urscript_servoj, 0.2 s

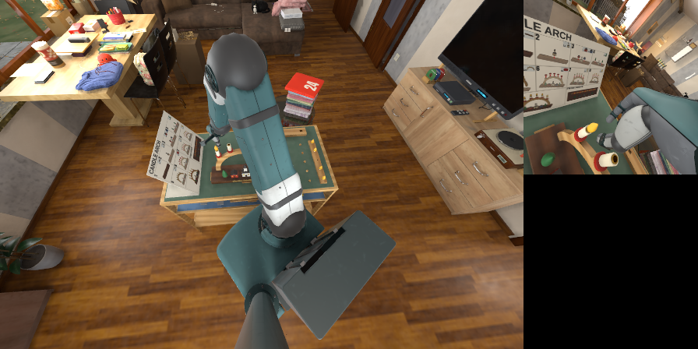R joints 8 27 124 -8 0, 566 -53 1043, 0 0 -100, 99 -13 0, 14, tips 15 26 124, 15 67 125, 6 44 75. Torso joints 775. Base. Camera -8 131 1709, 38 -31 -87, -63 -77 0
servoj([0.1341, 0.4748, 2.1579, -0.1414, -0.0005])
rq_move(217)
set_thumb([0.015, 0.026, 0.124])
set_index([0.015, 0.067, 0.125])
set_middle([0.006, 0.044, 0.075])
set_torso([0.775])
set_base([0.000, 0.000, 0.0000])

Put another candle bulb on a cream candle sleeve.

servoj([0.2032, 0.4156, 2.2270, -0.1506, -0.0001])
rq_move(218)
set_index([0.015, 0.068, 0.125])
set_middle([0.006, 0.044, 0.074])
set_base([0.000, 0.000, 0.0004])
